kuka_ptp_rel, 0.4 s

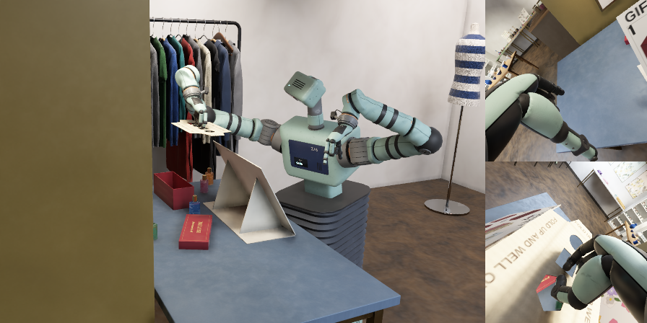R joints 108 59 -39 66 147 -122 16, 591 -191 347, 0 0 -100, 38 93 0, 4, tips 15 27 91, 15 49 92, 5 38 53. L joints 110 99 -55 116 -119 106 -167, 483 300 307, 0 0 -100, -100 0 0, 61, tips 13 11 103, 13 -89 104, 5 -37 62. Torso joints 140. Base. Camera 1832 1023 707, -75 -61 -27, -64 77 3

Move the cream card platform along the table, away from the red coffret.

R: PTP_REL {A1 0.05, A2 -0.13, A3 -0.04, A4 -0.16, A5 -0.07, A6 -0.01, A7 -0.04}
R: GRIP(0.0)
L: PTP_REL {A1 -0.09, A2 0.01, A3 -0.03, A4 -0.09, A5 0.04, A6 -0.13, A7 -0.04}
SET_base({forward -6.7, left 74.9, turn_left -4.97})
